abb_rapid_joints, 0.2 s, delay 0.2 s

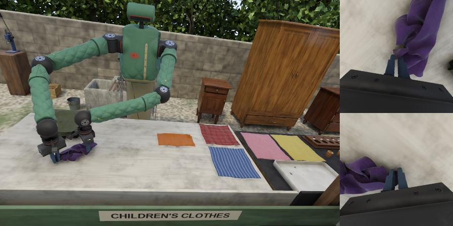R joints 75 43 -96 71 85 -71 -19, 919 -391 820, 0 0 -100, 74 -67 0, 9. L joints 67 -3 -82 59 65 -85 6, 842 -252 836, 0 0 -100, -82 -57 0, 10. Torso joints 763. Base. Camera 1654 65 1565, -86 14 -48, 9 99 12
T_ROB_R: MoveAbsJ [75.4,42.9,-96.1,70.6,84.6,-70.8,-18.6], vmax, fine, tool0;
T_ROB_R: g_MoveTo 9.4;
T_ROB_L: MoveAbsJ [66.8,-3.3,-81.9,59.3,65.0,-85.4,6.5], vmax, fine, tool0;
T_ROB_L: g_MoveTo 9.7;
Set_torso [763.5];
Set_base [0.0,0.0,0.0];

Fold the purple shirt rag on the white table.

T_ROB_R: MoveAbsJ [75.4,42.9,-96.2,70.6,84.3,-71.0,-18.5], vmax, fine, tool0;
T_ROB_R: g_MoveTo 4.4;
T_ROB_L: MoveAbsJ [66.7,-3.4,-81.9,59.2,65.0,-85.4,6.5], vmax, fine, tool0;
T_ROB_L: g_MoveTo 0.0;
Set_base [0.1,0.0,0.0];
